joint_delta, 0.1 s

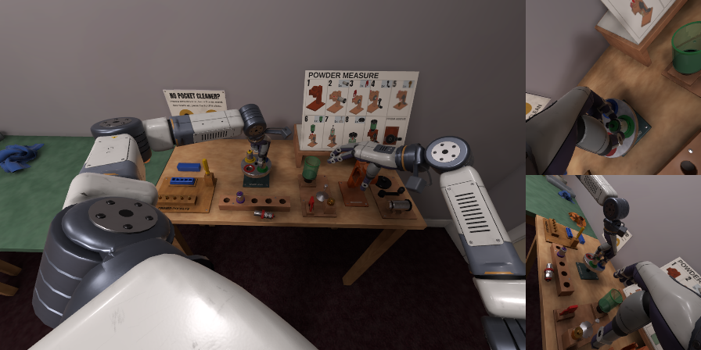R joints 58 1 -46 68 82 -69 -47, 577 149 1056, -1 34 -94, -1 94 34, 96, tips 15 -12 123, 21 106 124, 4 106 125, -13 107 122, -28 104 102. L joints 50 69 -59 96 55 -69 54, 541 443 943, -19 -8 -98, -88 -43 20, 10, tips 15 -30 124, 15 -66 125, 7 -44 66, -10 -41 58, -21 -41 53. Torso joints 773. Base. Head 42 47. Camera 109 54 1485, 51 46 -73, 67 -74 0

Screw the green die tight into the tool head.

R500501500501501500500500 L497517505465635598155490t502483495i503517495m500500498r500500499l500499499 B500500500 E499500
